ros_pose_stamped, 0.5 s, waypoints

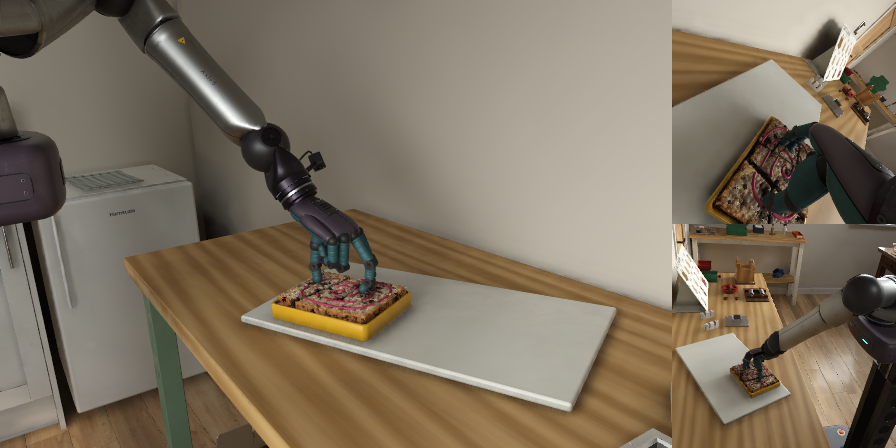R 518 -48 63, 0 0 -100, 44 -90 0, 74, tips 15 2 125, 24 91 126, 7 91 126, -10 39 64, -21 39 59. Camera 72 -752 386, 51 82 -27, 84 -55 -6
pose: {position: {x: 0.5179, y: -0.0484, z: 0.0627}, orientation: {x: 0.974, y: 0.226, z: -0.001, w: 0.001}}
gripper: {position: 0.0740}
thumb: {thumb_x: 0.0154, thumb_y: 0.0022, thumb_z: 0.1248}
index: {index_x: 0.0239, index_y: 0.0914, index_z: 0.1257}
middle: {middle_x: 0.0068, middle_y: 0.0910, middle_z: 0.1255}
ring: {ring_x: -0.0100, ring_y: 0.0393, ring_z: 0.0639}
little: {little_x: -0.0214, little_y: 0.0391, little_z: 0.0588}

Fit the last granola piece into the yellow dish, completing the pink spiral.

pose: {position: {x: 0.4996, y: -0.0465, z: 0.1357}, orientation: {x: 0.974, y: 0.226, z: -0.001, w: 0.001}}
gripper: {position: 0.0744}
thumb: {thumb_x: 0.0155, thumb_y: 0.0023, thumb_z: 0.1248}
index: {index_x: 0.0239, index_y: 0.0920, index_z: 0.1257}
middle: {middle_x: 0.0068, middle_y: 0.0913, middle_z: 0.1255}
ring: {ring_x: -0.0100, ring_y: 0.0395, ring_z: 0.0653}
little: {little_x: -0.0210, little_y: 0.0390, little_z: 0.0593}
